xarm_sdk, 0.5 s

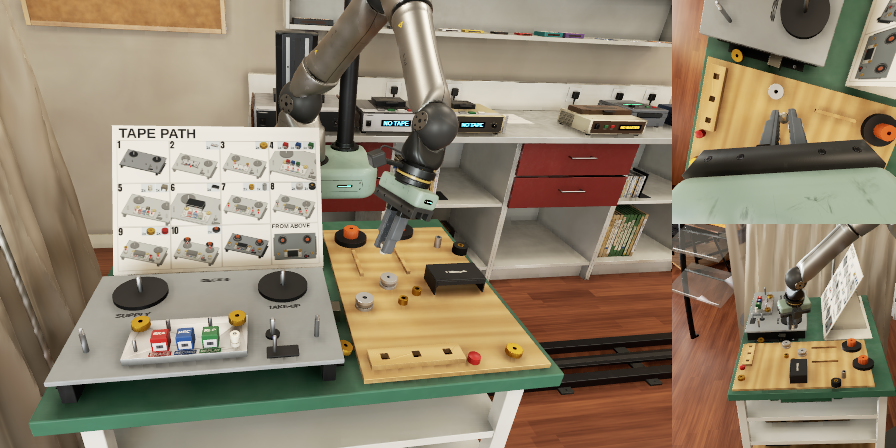R 569 109 123, 12 -32 -94, -94 -34 0, 12. Base. Camera 1234 -108 509, -88 17 -45, 16 99 5
arm.set_servo_cartesian([569.1, 109.4, 122.9, -179.8, -19.9, -70.1])
arm.set_gripper_position(95)
base.move(0.0, 0.0, 0.0)

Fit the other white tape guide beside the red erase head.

arm.set_servo_cartesian([615.2, -0.4, 124.6, -179.7, -20.0, -69.1])
arm.set_gripper_position(3)
base.move(0.0, 0.2, 0.0)
